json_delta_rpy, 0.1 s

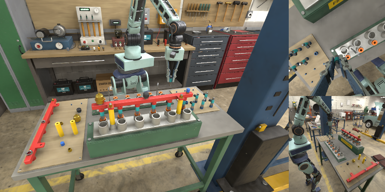R 484 35 180, 0 0 -100, -50 -86 0, 15. Base. Camera 1110 -516 567, -73 43 -54, 49 87 3

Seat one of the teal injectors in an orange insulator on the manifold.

{"arm": {"position": {"x": -11.1, "y": -17.5, "z": 9.5}, "rotation": {"roll": 0.3, "pitch": 0.0, "yaw": 1.1}, "grip": 0.00}}
